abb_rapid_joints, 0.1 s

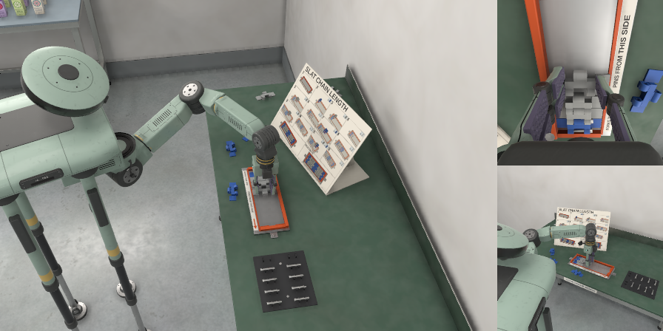R joints -21 111 83 96 69 95 -149, 661 -258 919, 0 0 -100, -95 31 0, 42. Torso joints 573. Base. Camera 70 -1339 2349, 30 61 -73, 90 -44 -1
MoveAbsJ [-20.6,110.6,82.7,96.0,68.5,94.5,-149.4], vmax, fine, tool0;
g_MoveTo 42.0;
Set_torso [572.9];
Set_base [0.0,0.0,0.0];

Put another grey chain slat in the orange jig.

MoveAbsJ [-20.5,110.4,83.0,95.5,68.8,94.5,-148.9], vmax, fine, tool0;
g_MoveTo 34.4;
Set_base [-0.1,0.0,0.0];
